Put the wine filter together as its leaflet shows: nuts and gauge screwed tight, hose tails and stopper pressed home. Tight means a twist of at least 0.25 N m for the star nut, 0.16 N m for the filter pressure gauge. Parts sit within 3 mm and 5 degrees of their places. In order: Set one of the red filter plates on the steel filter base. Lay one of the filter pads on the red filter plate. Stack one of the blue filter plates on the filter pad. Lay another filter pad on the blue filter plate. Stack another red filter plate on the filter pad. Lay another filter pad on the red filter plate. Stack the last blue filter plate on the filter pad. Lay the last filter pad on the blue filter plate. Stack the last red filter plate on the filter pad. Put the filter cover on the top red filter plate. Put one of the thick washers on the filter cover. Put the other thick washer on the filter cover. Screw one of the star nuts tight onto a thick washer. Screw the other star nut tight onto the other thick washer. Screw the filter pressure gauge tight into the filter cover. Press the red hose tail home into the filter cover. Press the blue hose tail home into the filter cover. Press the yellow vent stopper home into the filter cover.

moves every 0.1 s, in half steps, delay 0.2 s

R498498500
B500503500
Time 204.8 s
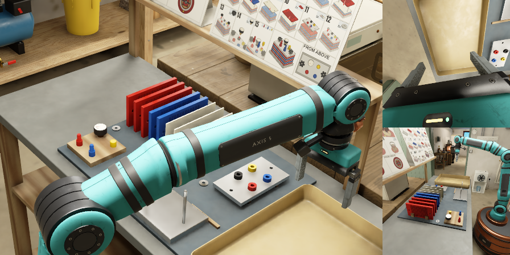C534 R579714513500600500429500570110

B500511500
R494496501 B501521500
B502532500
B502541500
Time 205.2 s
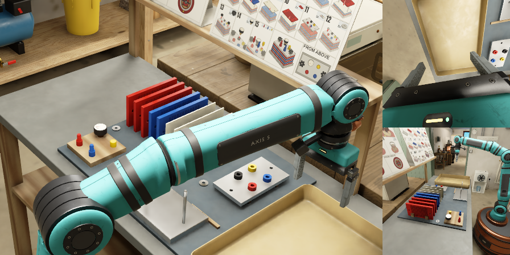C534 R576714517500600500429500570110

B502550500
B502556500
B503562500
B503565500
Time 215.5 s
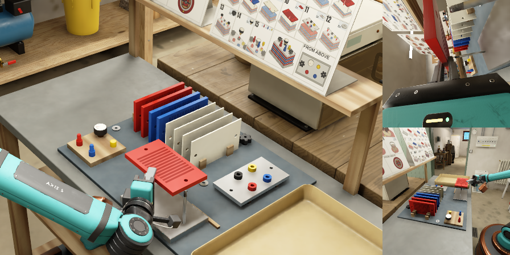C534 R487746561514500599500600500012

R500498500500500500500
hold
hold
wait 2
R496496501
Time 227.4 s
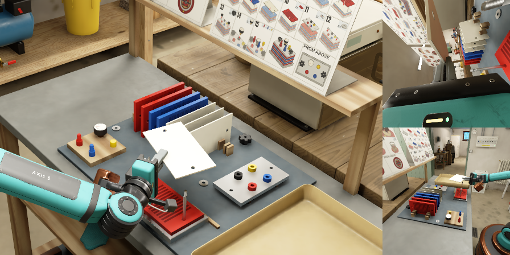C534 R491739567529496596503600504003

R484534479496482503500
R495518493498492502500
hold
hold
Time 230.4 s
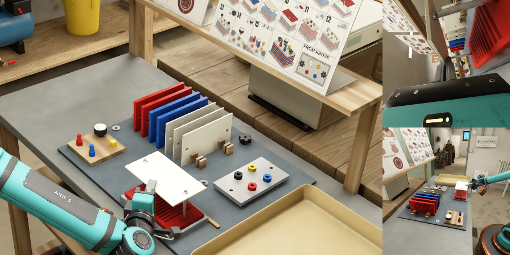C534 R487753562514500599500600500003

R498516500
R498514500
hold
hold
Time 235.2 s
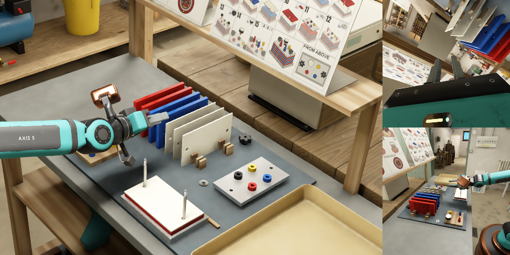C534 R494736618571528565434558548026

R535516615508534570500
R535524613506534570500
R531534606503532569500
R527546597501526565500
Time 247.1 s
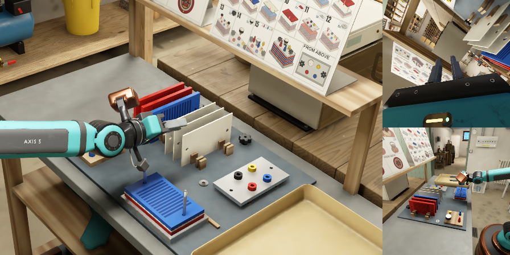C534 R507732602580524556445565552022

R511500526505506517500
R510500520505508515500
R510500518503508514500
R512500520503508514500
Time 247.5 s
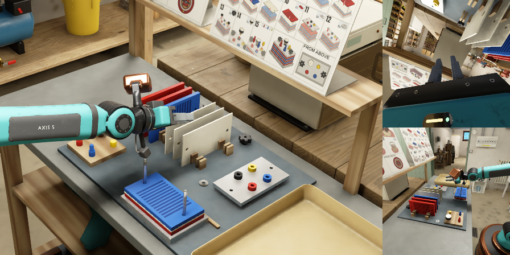C534 R509732607578532554439556556022

R512500520503506514500
R510500520505506513500
R510500518505506515500
R519504535507510527500
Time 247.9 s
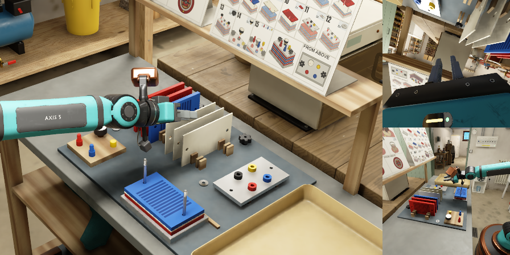C534 R511733610578537551437551559022

R534514557509516545500
R544526579512520561500
R547538591512520571500
R542552586510518569500
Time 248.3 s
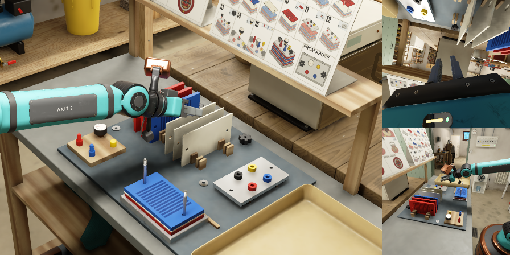C534 R517736621570554546432529568022

R533564573507514564500
R523564553503510548500
R512552528502506530500
R502534512499502515500
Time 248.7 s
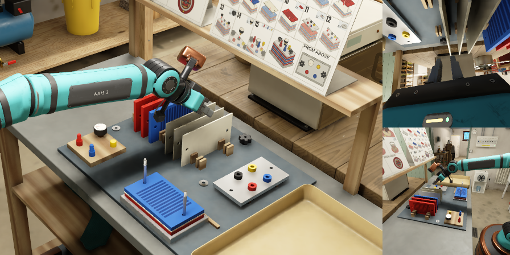C534 R523747633551575543433503574022

R498518502499500506500
R498508500
hold
hold
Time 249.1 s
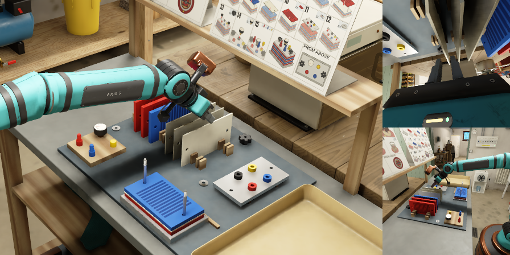C534 R523750634547577543433500574022

R498500498
R500514498
R500530498
R500540498
R498542498
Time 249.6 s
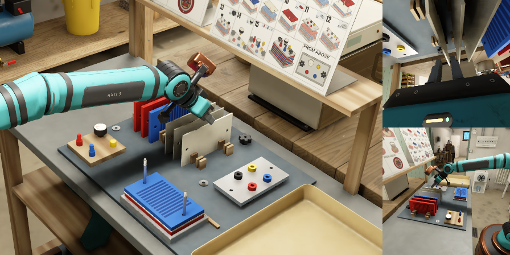C534 R523752634548577543433500574022

R498528498
R498516498
hold
R498500498500500500478
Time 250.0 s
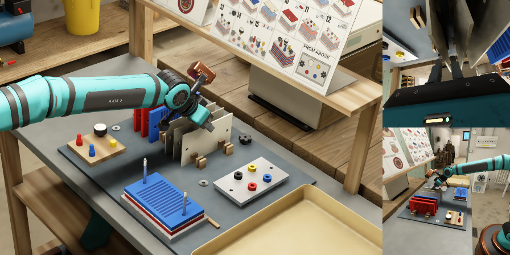C534 R523758634547577543433500574022

hold
hold
hold
R500494500
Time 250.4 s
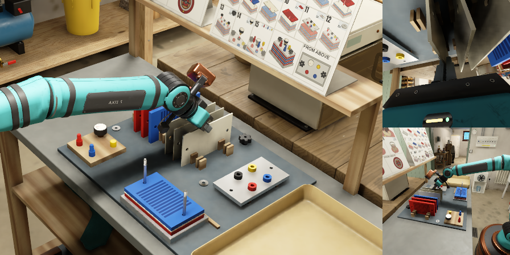C534 R523759633547577543433500574003

R500478500
R500454500
R498416498
R498382498
R498362498
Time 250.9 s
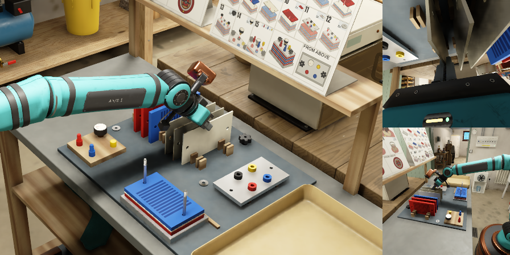C534 R523755634547577543433500574003

R497362496501500496500
R495384487501498484500
R491410473500496467500
R484438452496492448500
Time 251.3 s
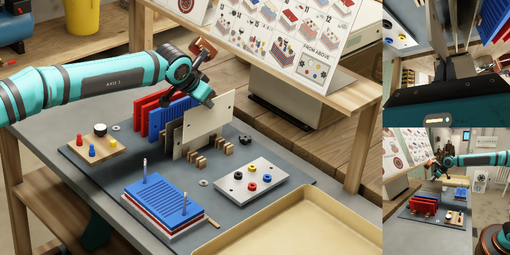C534 R523733633548576543433501574003

R479456435493488432500
R473470424489484425500
R468480421487478423500
R466490421485474424500
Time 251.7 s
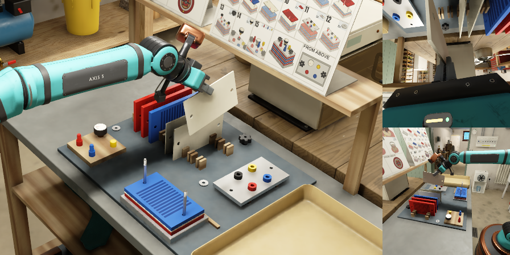C534 R521723625567560544433523570003

R464494422484472428500
R464500432485474436500
R467502439487476445500
R471502447486480452500
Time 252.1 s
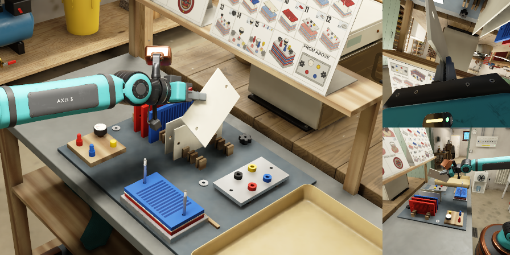C534 R516721612580531552441557557003

R469504439486480448500
R463506426482476440500
R457514415479470435500
R449520408475464436500
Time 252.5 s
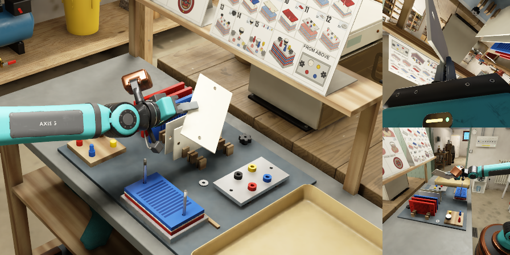C534 R511722602579510561455577545003

R445528409472458440500
R443536407471456445500
R443544407470452453500
R443552407471450459500
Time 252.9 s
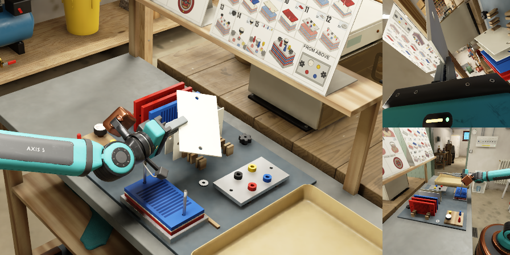C534 R503726587564493576481595525003

R443560407473446469500
R443572409479442478500
R446576415484444489500
R461568438491458498500
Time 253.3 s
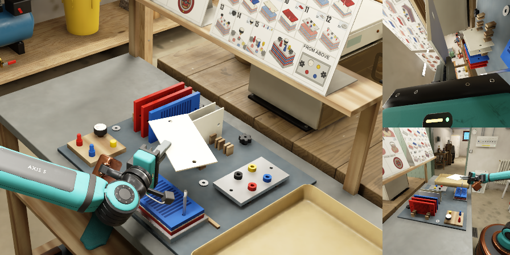C534 R493735571537494593500600506003

R476550464495474503500
R491528485
R497514495
R500504498500498500500
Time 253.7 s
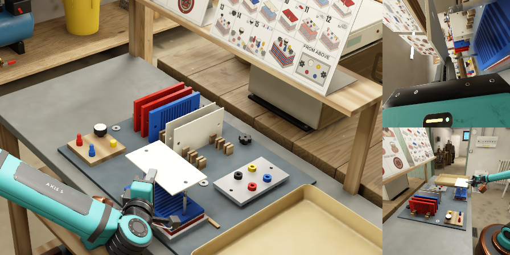C534 R487746562515499599501600501003

hold
hold
hold
hold
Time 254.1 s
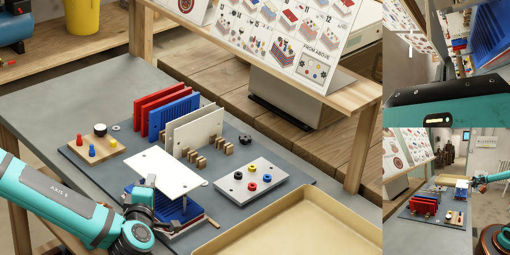C534 R487748561514500599500600500003

R500500502
R500502502500502502500
R500504502
R498506500
R498512500
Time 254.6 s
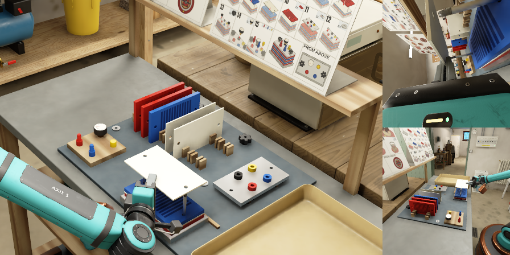C534 R487748562514500599499600500003

R498520500
R498530500
R498536498
R498528498
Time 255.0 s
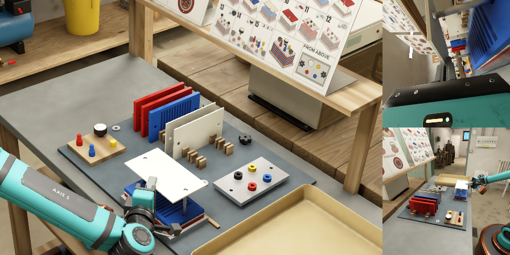C534 R487752562515500599499600501003

hold
hold
hold
hold
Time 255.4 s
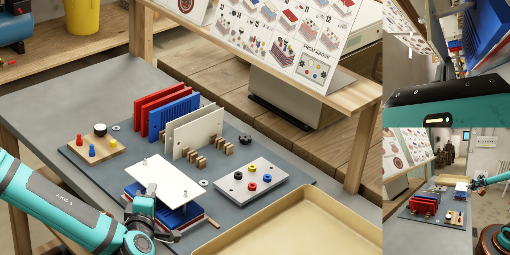C534 R487755562515500599499600500003

R498514500
R498530500
R498542500
R498542498
R498530498
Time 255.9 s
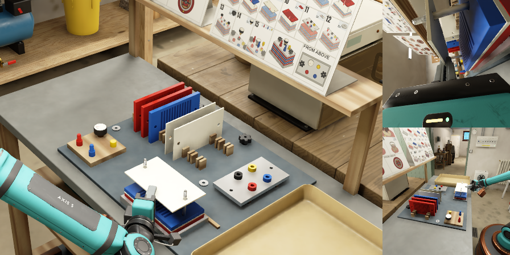C534 R487760562515499599499600501003

hold
hold
hold
R498498500
